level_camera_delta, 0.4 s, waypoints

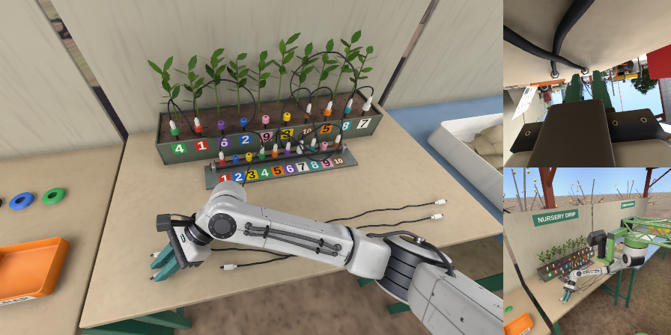R -203 510 129, -69 58 -44, 54 0 -84, 19. Base. Head -12 50. Camera 536, 0 77 64, 100 0 0

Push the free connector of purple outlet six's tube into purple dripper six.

R497508498500500500500 B500500500
